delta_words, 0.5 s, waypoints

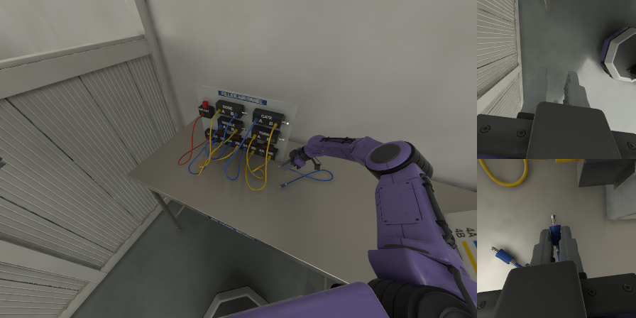R 248 640 563, -48 86 18, 34 0 94, 13. L -648 310 286, 15 96 23, 83 0 -56, 25. Base. Head -11 46. Camera 692, 0 72 70, 100 0 0

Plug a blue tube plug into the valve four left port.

R right 117 up 22 near 66 ccw 1 tipleft 1 close 13 L right 1 up 1 tipaway 0 B500500500
